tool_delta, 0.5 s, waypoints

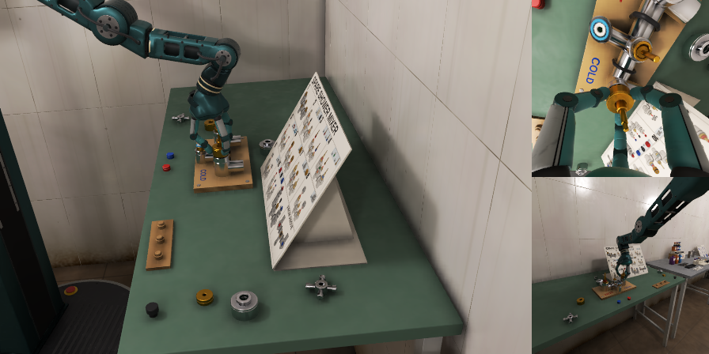R -146 600 1200, 15 99 -1, 99 -15 -2, 35, tips 0 -26 152, 22 13 152, -22 13 152. Base. Camera 1544, -2 50 87, 100 5 0

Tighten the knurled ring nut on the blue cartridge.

R500499499501480631485t500520491i477487487m524486486 B500500500
